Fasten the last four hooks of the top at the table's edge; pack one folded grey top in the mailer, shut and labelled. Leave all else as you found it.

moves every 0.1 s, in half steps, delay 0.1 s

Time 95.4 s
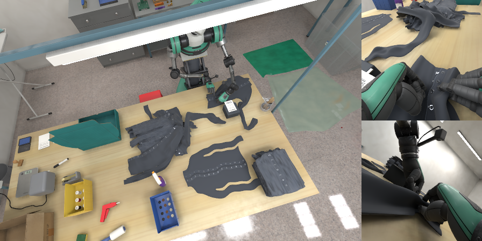C564 R554861490514568428512427433000t515551622i515567625m507545563r490543556l478542551e460844555 L563861478462586534553490584000t521456580i517452624m506457575r490460566l478461560e598824564

hold
R500500498507498502500
R500500498515496504500
R500500498517494504500
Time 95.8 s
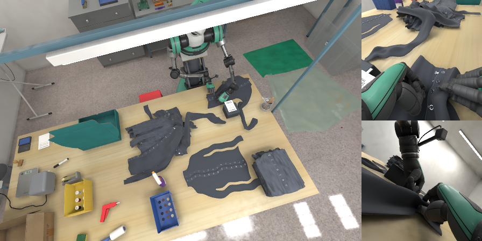C564 R554861490514570430514429431000t515551622i515567625m507545563r490543556l478542551e460844555 L563861478462586534553490584000t521456580i518454624m506457575r490460566l478461560e598824564

R500500498517492504500
R500500498517492504500 Li500498501
R500498498517494504500
R500500500511496503500
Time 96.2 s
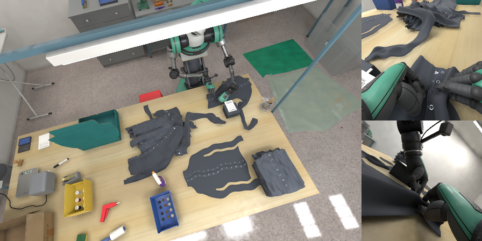C564 R554861490515579440519438424000t515551622i515567625m507545563r490543556l478542551e458843554 L563861478462586534553490585000t521456580i518454624m506457575r490460566l478461560e598824564

Li499498501
hold
Li499497501
hold
L500496502
L500484502
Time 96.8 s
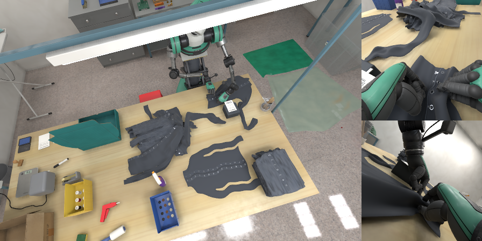C564 R554861490515581443520441422000t515551622i515567625m507545563r490543556l478542551e458843553 L563861478462586534553490584000t521456580i517453624m506457575r490460566l478461560e598824564

L498478507i499497501
L494480518i500499500
L491494523i500501500
L494510518
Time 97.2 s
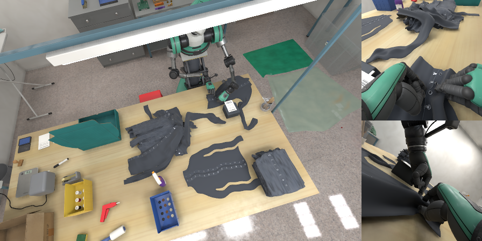C564 R554861490515581443520441422000t515551622i515567625m507545563r490543556l478542551e458843553 L562858480462586534553490585000t521456580i517450625m506457575r490460566l478461560e599825566

L496518509i500501500
L499520504
L500514500i500501500
L500514500i500501500
